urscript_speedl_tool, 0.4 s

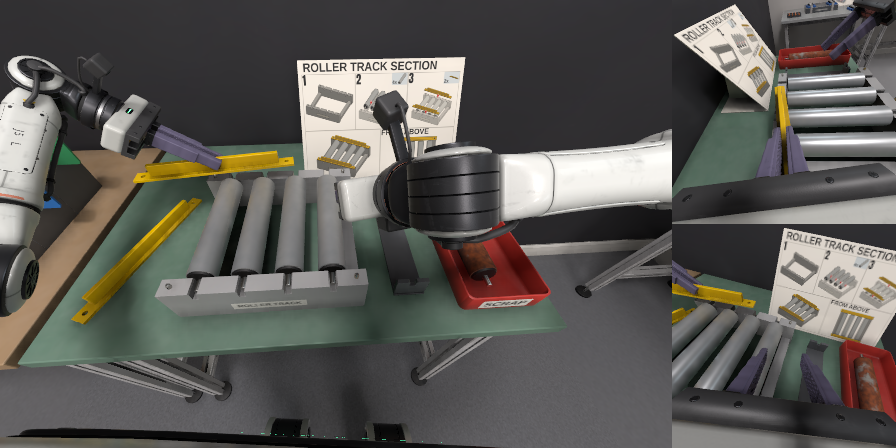R 42 294 332, -18 65 74, 97 0 23, 61. L -261 306 451, 77 63 14, 19 -1 -98, 9. Base. Head 2 49. Camera 1251, 0 75 66, 100 0 0

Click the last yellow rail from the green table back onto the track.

speedl(in_tool([-0.014, 0.207, -0.060, 0.21, 0.00, -0.20]), a=5) # right
rq_move(133) # right
speedl(in_tool([0.124, -0.008, 0.171, -0.15, -0.01, 0.13]), a=5) # left
rq_move(254) # left
set_base([0.000, 0.000, 0.000])
set_head([0.00, 0.00])
